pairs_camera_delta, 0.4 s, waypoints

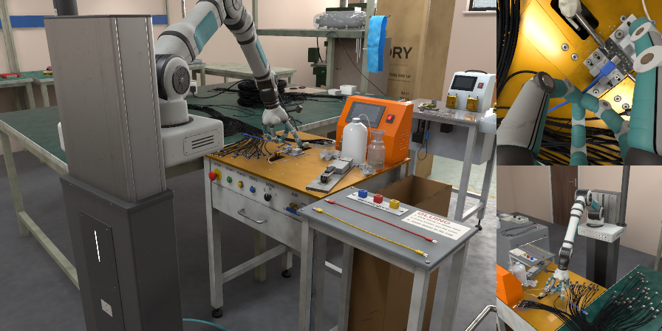R 127 -96 1659, 24 86 45, -82 42 -38, 0, tips 0 -7 135, 89 -29 145, 6 5 135, -6 6 136, -89 -29 145. Base. Camera 1277, -1 -94 -33

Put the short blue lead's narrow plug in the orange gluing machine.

position x=+2 y=+3 z=+0 rotation rx=+0.0 ry=+0.1 rz=+0.0 grip=+1 thumb thumb_x=+0 thumb_y=+8 thumb_z=-7 index index_x=+0 index_y=+0 index_z=+0 middle middle_x=-6 middle_y=-6 middle_z=-6 ring ring_x=+6 ring_y=-6 ring_z=-6 little little_x=+0 little_y=+0 little_z=+0 | base forward=-1 left=+0 turn_left=+0.0
